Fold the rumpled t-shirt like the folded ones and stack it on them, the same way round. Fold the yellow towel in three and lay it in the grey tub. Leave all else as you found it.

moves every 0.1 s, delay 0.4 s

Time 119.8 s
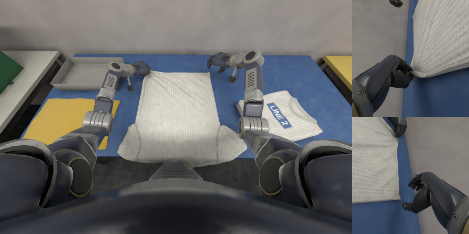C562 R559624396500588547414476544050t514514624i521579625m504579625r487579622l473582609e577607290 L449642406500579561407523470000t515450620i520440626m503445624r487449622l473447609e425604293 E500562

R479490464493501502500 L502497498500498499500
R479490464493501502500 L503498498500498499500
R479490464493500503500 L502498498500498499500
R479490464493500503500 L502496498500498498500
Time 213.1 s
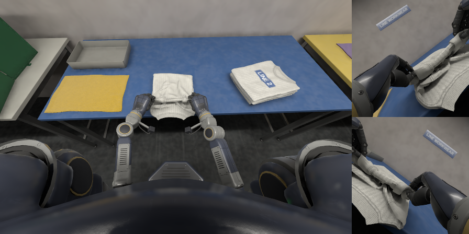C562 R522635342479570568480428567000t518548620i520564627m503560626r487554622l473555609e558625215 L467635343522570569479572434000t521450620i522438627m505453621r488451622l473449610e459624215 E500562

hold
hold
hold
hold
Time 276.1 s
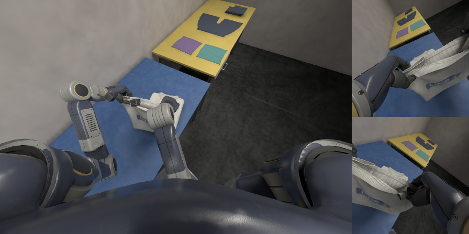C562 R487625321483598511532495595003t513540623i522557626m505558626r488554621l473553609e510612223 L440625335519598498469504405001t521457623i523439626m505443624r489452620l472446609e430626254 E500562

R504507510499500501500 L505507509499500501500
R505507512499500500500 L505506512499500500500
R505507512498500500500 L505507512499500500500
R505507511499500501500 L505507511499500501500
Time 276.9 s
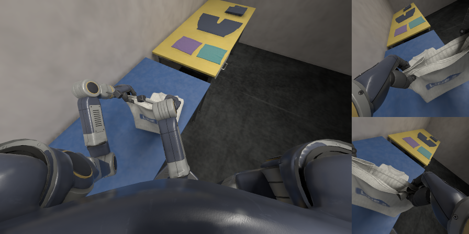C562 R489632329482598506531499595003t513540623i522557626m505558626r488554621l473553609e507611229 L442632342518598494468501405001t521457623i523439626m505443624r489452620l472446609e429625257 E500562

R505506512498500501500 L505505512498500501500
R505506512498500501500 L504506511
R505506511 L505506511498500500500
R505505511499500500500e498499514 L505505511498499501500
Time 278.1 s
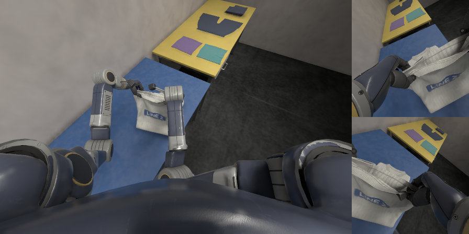C562 R494641345479598497531510595003t513540623i522557626m505558625r488554621l473553609e501608246 L447641359515598485468490406001t521457623i523439626m505443624r489452620l472446609e425619272 E500562

hold
L501499499
hold
hold
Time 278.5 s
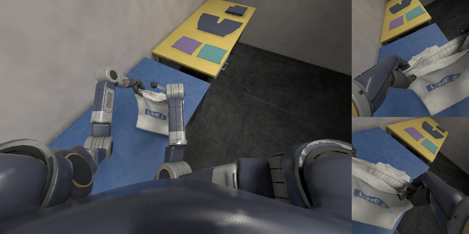C562 R495642347479598496532511594003t513540623i522557626m505558625r488554621l473553609e501607248 L448642360515598484468490406001t521457623i523439626m505443624r489452620l472446609e425618273 E500562

hold
hold
hold
R501499498 L501499498
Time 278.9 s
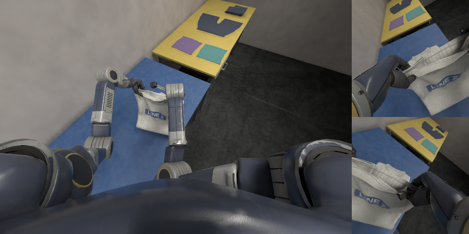C562 R495642347479598496532511594003t513540623i522557626m505558625r488554621l473553609e501607248 L448642361515598485468490406001t521457623i523439626m505443624r489452620l472446609e425618273 E500562

R501499497 L500499497 B501500500
R500499496 L500499496 B503499500
R499500495 L500499495 B504498500
R500500494 L499500494499500500500 B506498500
R500499492 L499500492 B507497500
R498499490 L498499490 B509496500
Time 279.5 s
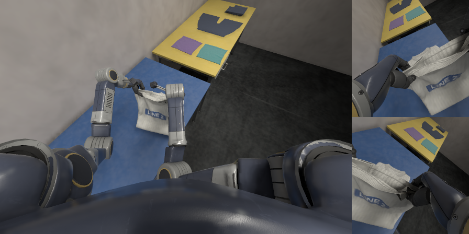C562 R494642347479598496532510594003t513540623i522557626m505558625r488554621l473553609e501607247 L447642360515598485468490406001t521457623i523439626m505443624r489452620l472446609e425619273 E500562

R497500488 L497499488 B510496501
R497500487 L497499488t501463476 B511496501
R496499487 L496499487 B512495500
R496499486 L496499486 B513495500
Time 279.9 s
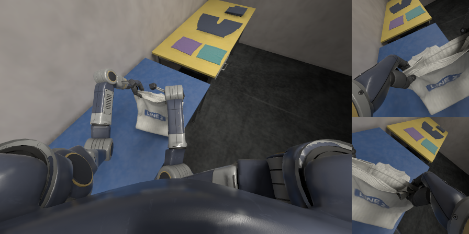C562 R493642344479598496532510594003t513540623i522557626m505558625r488554621l473553609e502608245 L447642357515598484468489406001t521457623i523439626m505443624r489452620l472446609e425620271 E500562

R497499486 L497499486 B514495500
R496500485e506505490 L496499485 B514494500
R495500485 L495499484 B515494501
R496499484 L496499484 B515494501
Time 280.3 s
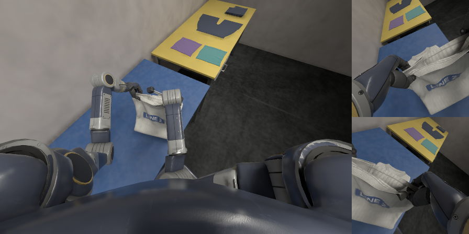C562 R491642339479598496532510594003t513540623i522557626m505558625r488554621l473553609e503609240 L444642352515598484469490406001t521457623i523439626m505443624r489452620l472446609e426622267 E500562

R496499484 L496499485 B515495500
R495499485 L495499485 B514495500
R495499485 L495499485 B514494500
R496500485 L496499485 B514494500
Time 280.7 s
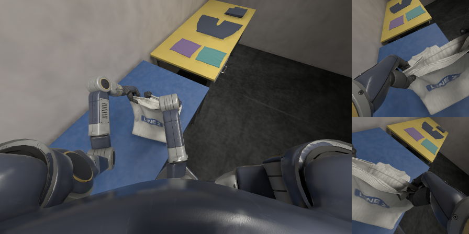C562 R489642332479598496532510594003t513540623i522557626m505558625r488554621l473553609e505611234 L442642345515598484468490406001t521457623i523439626m505443624r489452620l472446609e428624261 E500562

R497499486 L497499486 B513495501
R497499487 L497499487 B512496501
R496499488 L496499488 B511496500
R496499489 L497499489 B510496500
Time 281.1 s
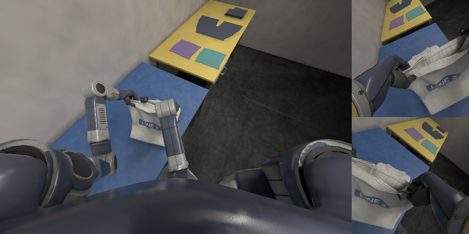C562 R486642325479598496532510594003t513540623i522557626m505558625r488554621l473553609e508612229 L440642339515598484469490406001t521457623i523439626m505443624r489452620l472446609e430626256 E500562

R498500490 L498499491 B508496500
R499500492 L499499492 B507497500
R500499493 L499499493 B506498500
R500499495 L499499495 B504499500
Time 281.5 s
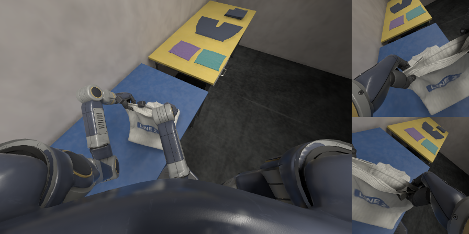C562 R484642321479598496532511594003t513540623i522557626m505558625r488554621l473553609e509612225 L438642334515598484468490406001t521457623i523439626m505443624r489452620l472446609e433627253 E500562

R500499497 L499499497 B502499500
R500499497
L501499498
hold
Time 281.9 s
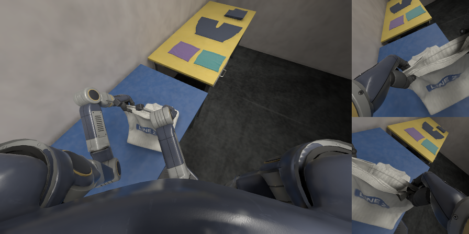C562 R483642318479598496532511594003t513540623i522557626m505558625r488554621l473553609e510612223 L436642332515598484468489406001t521457623i523439626m505443624r489452620l472446609e433628251 E500562

R501500499 L502499499
hold
hold
hold
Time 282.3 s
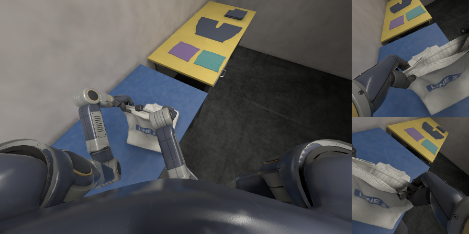C562 R483642318479598496532511594003t513540623i522557626m505558625r488554621l473553609e510612223 L436642331515598484468489406001t521457623i523439626m505443624r489452620l472446609e434628251 E500562

hold
hold
hold
R503504504499500501500 L503504504498500501500
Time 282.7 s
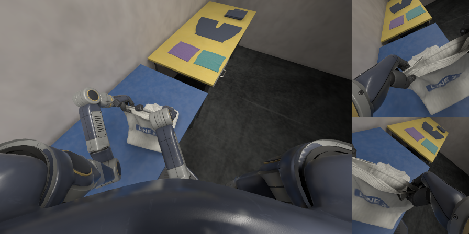C562 R483642318479598496532511594003t513540623i522557626m505558625r488554621l473553609e510612223 L437642331515598484468489406001t521457623i523439626m505443624r489452620l472446609e434628251 E500562

R505509509497500501500 L504509509497500501500
R505511511496500501500 L505510511497500501500
R505510511496500502500 L505510511497500502500
R505510511497500502500 L505510510496500502500
R505510510497500502500 L505510510496500501500
R505510509497500502500 L505510510497500501500
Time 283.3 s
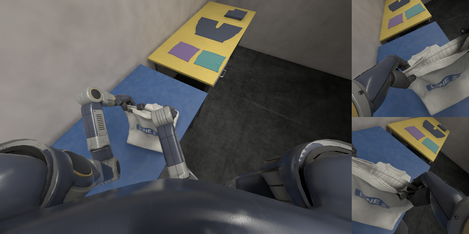C562 R484645321478597493532514594003t513540623i522556626m505558625r488554621l473553609e508612227 L437645334514597481468486406001t521457623i523439626m505443624r489452620l472446609e432627254 E500562

R505510509497500501500 L505510510497500502500
R505511510497500501500 L504510509497500502500
R504511510497500501500 L504511509498500501500
R504512508497501501500 L504512509498500501500
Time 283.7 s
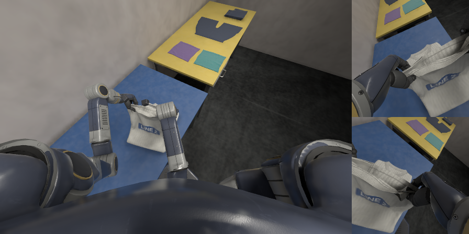C562 R486650325476596487531520593003t513540623i522556626m505558625r488554621l473553609e506611232 L439650339512596475469480407001t521457623i523439626m505443624r489452620l472446609e429625258 E500562

R504512508498501501500 L504512508498500501500
R504512508498500501500 L504511508498500501500
R504511508498500501500 L504511508498500501500
R504511509498500501500 L504511509498500501500
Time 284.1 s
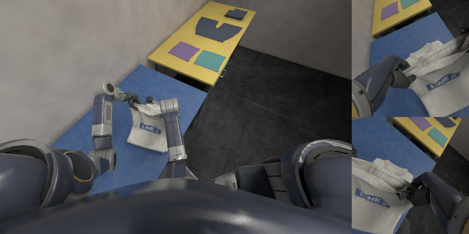C562 R487656330474595482531526591003t513540623i522556626m505558625r488554621l473553609e504610237 L440656344510595470469474408001t521457623i523439626m505443624r489452620l472446609e428624263 E500562

R504511508498500501500 L504511508498500501500
R503507504498500501500 L503506504
hold
hold
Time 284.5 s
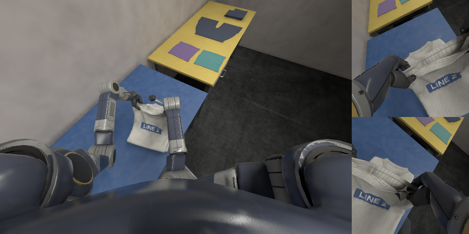C562 R488661335473594479531529591003t513540623i522556626m505558625r488554621l473553609e503610243 L442662348509594466469470410001t521457623i523439626m505443624r489452620l472446609e427622267 E500562

L501499498
hold
hold
hold
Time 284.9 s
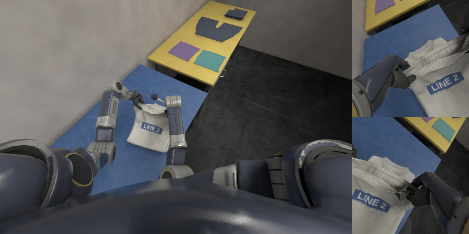C562 R489663336472593477530531590003t513540623i522556626m505558625r488554621l473553609e503609245 L442663349508593465469469410001t521457623i523439626m505443624r489452620l472446609e427621268 E500562

R501499500
R501499499 L501499498
R500499497 L500499497 B501499500
R499499495 L499499495 B503498500
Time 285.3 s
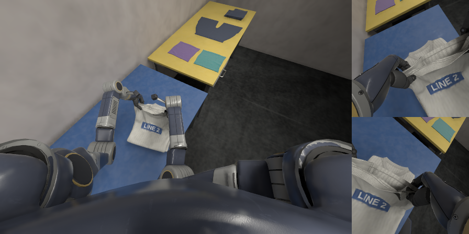C562 R489663336472593477531531590003t513540623i522556626m505558625r488554621l473553609e503610245 L442663350508594466469469410001t521457623i523439626m505443624r489452620l472446609e427621268 E500562

R499499494 L498499494 B505497500
R499500494 L498499494 B506497500
R497500493 L497499493 B507496500
R495499491e504503493 L496499491 B509495500
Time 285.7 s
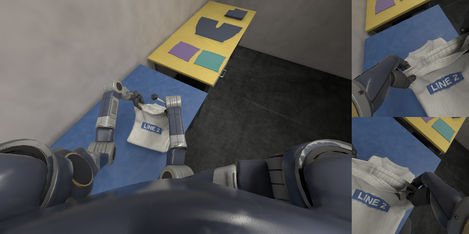C562 R489663335472593477531531590003t513540623i522556626m505558625r488554621l473553609e503610245 L442663349508594466469470410001t521457623i523439626m505443624r489452620l472446609e427622268 E500562

R495499489e504504492 L495499489499500500500 B510494500
R495500488 L495499488 B510494500
R495500488 L495499488 B511493500
R494499487 L494499487 B512493500
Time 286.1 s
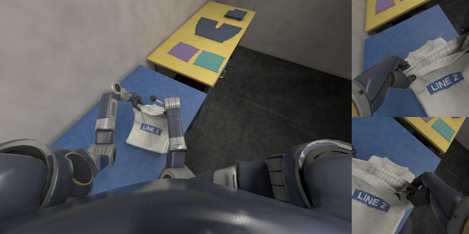C562 R487663333472593477531531590003t513540623i522556626m505558625r488554621l473553609e504610242 L440663346508594466469470410001t521457623i523439626m505443624r489452620l472446609e428623265 E500562

R494499486 L494499486 B513493500
R494499486 L493500486 B514492500
R493500486 L493499486 B514492500
R493500486 L493499486 B513492499
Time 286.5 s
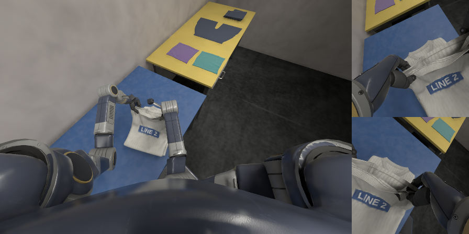C562 R484663328472593477531531590003t513540623i522556626m505558625r488554621l473553609e505611238 L437663341508593465469469410001t521457623i523439626m505443624r489452620l472446609e429624262 E500562

R493499485 L493499486 B513492499
R493499485 L493499485 B514492500
R494499486 L494499485 B513492500
R494499487 L494500487 B512492500
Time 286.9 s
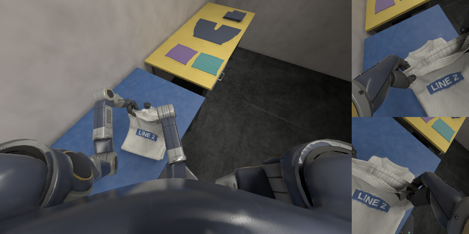C562 R481663322472593477531531590003t513540623i522556626m505558625r488554621l473553609e507611233 L434663335508593465469469410001t521457623i523439626m505443624r489452620l472446609e431626257 E500562

R494499488 L494499488 B512493500
R494499488 L495499488 B512494500
R495500489 L495499489 B510494500
R496500490 L496499491 B509495500
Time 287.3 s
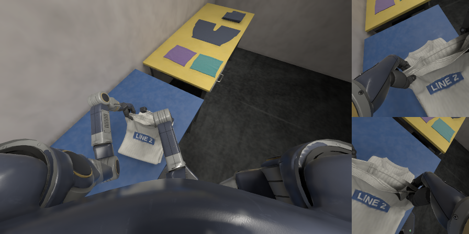C562 R478663316472593477531531590003t513540623i522556626m505558625r488554621l473553609e508611228 L431663329508593465469469410001t521457623i523439626m505443624r489452620l472446609e434627253 E500562

R497499491 L497499491 B508496500
R498499493 L497499492 B506496500
R498499494 L498499494 B504497500
R499499495 L499499495 B504498500
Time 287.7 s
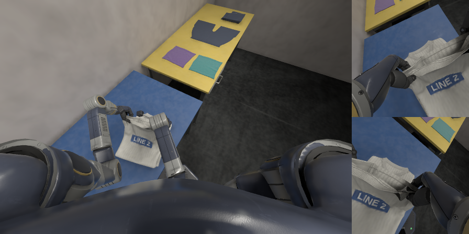C562 R475663311472593477531531590003t513540623i522556626m505558625r488554621l473553609e509611224 L428663325508593465469469410001t521457623i523439626m505443624r489452620l472446609e435628250 E500562

hold
hold
hold
hold
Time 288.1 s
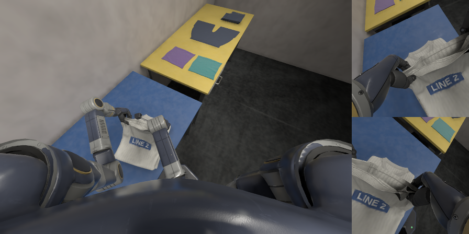C562 R473663309472593477531531590003t513540623i522556626m505558625r488554621l473553609e509611223 L426663322508593465469469410001t521457623i523439626m505443624r489452620l472446609e436628248 E500562

hold
hold
R502503503499500501500 L502503503499500500500
R503507506498500501500 L503507506498500501500
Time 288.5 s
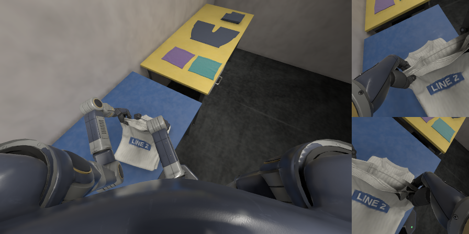C562 R473663309472593477531531590003t513540623i522556626m505558625r488554621l473553609e509611223 L426663322508593465469469410001t521457623i523439626m505443624r489452620l472446609e436628248 E500562

R503508507498500501500 L503508507498500501500
R503508507498500501500 L503507507498500501500
R504508506498500501500 L503507506
R503507506498500501500 L504507506499500501500
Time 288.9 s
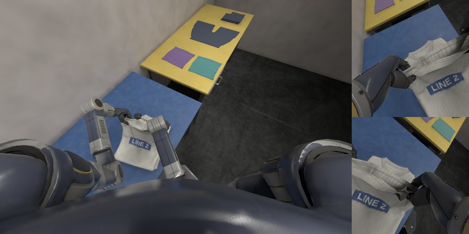C562 R473664310472593476530532590003t513540623i522556626m505558625r488554621l473553609e508611225 L426664323508593464469468410001t521457623i523439626m505443624r489452620l472446609e435628250 E500562

R503507506498500501500 L504507506498500501500
R503508506 L503507507498499501500
R504508507498500500500 L503508507498499501500
R503508507498500501500 L503508507498500501500
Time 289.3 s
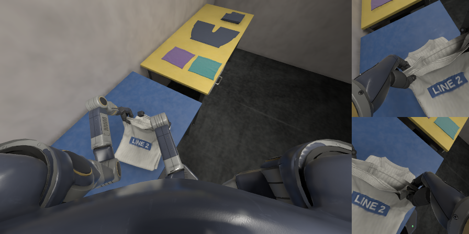C562 R474669313470592473530536588003t513540623i522556626m505558625r488554621l473553609e507611228 L428669327507592461470465411001t521457623i523439626m505443624r489452620l472446609e433627252 E500562

R503508506498500501500 L503508506498500501500
R504510506497500501500 L503509505497500501500
R503510506497500502500 L503510505497500501500
R503510505497500502500 L503510506497500502500
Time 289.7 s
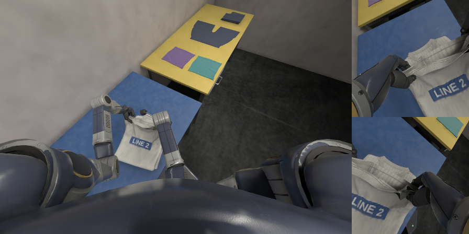C562 R475672316470591470530539587003t513540623i522556626m505558625r488554621l473553609e505611233 L428672330506591458471461412001t521457623i523440626m505443624r489452620l472446609e431626255 E500562

R503510505496500501500 L503509506497500502500
R503510505496500501500 L503509505497500501500
R503510505497500501500 L503510505497500501500
R503510505497500501500 L503510505497500501500
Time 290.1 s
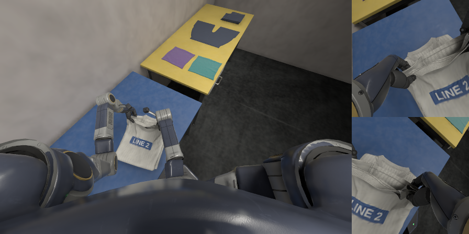C562 R476676319468589466528543586003t513540624i522556626m505558625r488554621l473553609e504611238 L429676333505589454471457414001t521457623i523440626m505443624r489452620l472446609e429625260 E500562

R503510506497500501500 L503510506497500501500
R503509505497500502500 L503509505497500501500
R502505503 L502505502
hold
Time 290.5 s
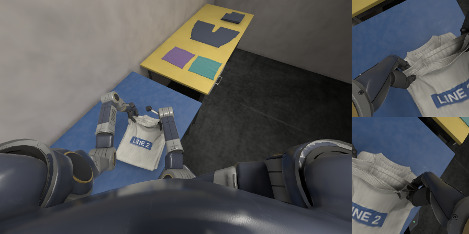C562 R477682322467586460528549583003t513540624i522556626m505558625r488554621l473553609e503610244 L430682335503586449472451417001t521457623i523440626m505443624r489452620l472446609e428623264 E500562

R501499498
hold
hold
L501499500
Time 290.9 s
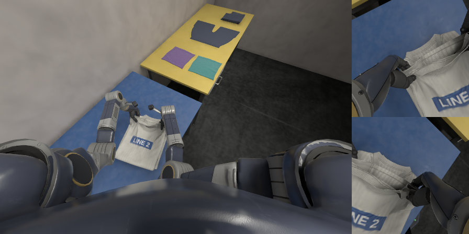C562 R477685323466584458527552581003t513540624i522556626m505558625r488554621l473553609e503609248 L431685337502584446473449419001t521457623i523440626m505443624r489452620l472446609e427622267 E500562

hold
hold
hold
R502501501 L501501500
